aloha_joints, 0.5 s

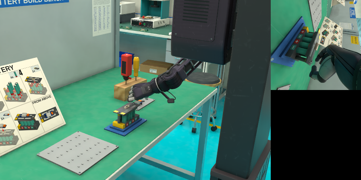R joints 28 61 -89 107 -50 -38 48, 412 -213 95, 72 -32 -62, 41 91 0, 6, tips 14 26 91, 15 53 91, 6 37 62, -8 34 55, -18 33 50. Torso joints 833. Base. Camera -261 820 605, 51 -79 -35, -83 -55 3
[0.490, 1.059, -1.545, 1.874, -0.865, -0.666, 0.836, 0.08, 0.014, 0.026, 0.091, 0.015, 0.053, 0.091, 0.006, 0.037, 0.062, -0.008, 0.034, 0.055, -0.018, 0.033, 0.050, 0.833, 0.000, 0.000, 0.000]

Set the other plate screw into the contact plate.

[0.539, 1.150, -1.506, 1.868, -0.683, -0.749, 0.889, 0.10, 0.014, 0.025, 0.091, 0.015, 0.054, 0.091, 0.006, 0.037, 0.062, -0.008, 0.034, 0.055, -0.018, 0.033, 0.049, 0.833, 0.000, 0.000, 0.000]
